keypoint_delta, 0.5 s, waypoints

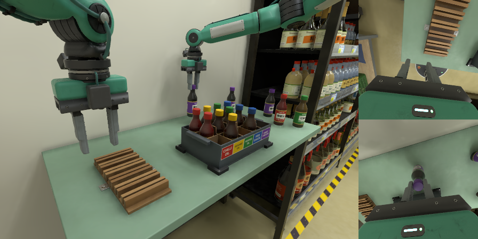R 67 172 906, 0 100 0, 82 0 57, 26. L -148 172 335, 1 100 0, 78 0 62, 44. Base. Camera 353, 1 35 94, 100 -2 0

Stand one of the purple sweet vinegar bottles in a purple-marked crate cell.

R616404413507500503492500493 L501500500499499499499499499 B500500500
